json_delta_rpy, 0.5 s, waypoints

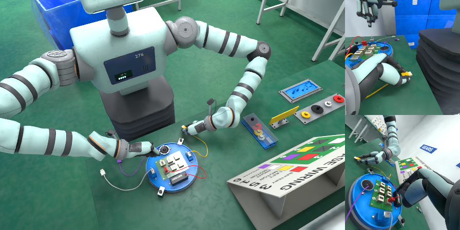R 417 -46 111, 14 38 -91, 32 86 41, 0, tips 18 36 68, 15 37 103, 5 36 62. L 299 132 16, -67 -18 -72, -25 97 0, 3, tips 14 -30 104, 13 -53 105, 6 -37 55. Base. Camera 774 -98 771, -59 22 -78, 42 91 -6

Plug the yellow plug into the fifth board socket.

{"right": {"position": {"x": -0.4, "y": -0.1, "z": 0.2}, "thumb": {"thumb_x": 0.8, "thumb_y": 1.3, "thumb_z": 0.8}, "index": {"index_x": -0.1, "index_y": 1.2, "index_z": 0.1}, "middle": {"middle_x": 0.1, "middle_y": -0.2, "middle_z": 0.1}}, "left": {"position": {"x": 15.0, "y": -15.8, "z": 44.2}, "rotation": {"roll": -8.1, "pitch": -13.1, "yaw": -11.3}, "grip": 0.00, "thumb": {"thumb_x": 0.0, "thumb_y": -7.0, "thumb_z": -1.5}, "index": {"index_x": 1.1, "index_y": 6.9, "index_z": -1.9}, "middle": {"middle_x": 0.0, "middle_y": -1.0, "middle_z": -1.4}}, "base": {"forward": 0.1, "left": 0.1, "turn_left": 0.0}}
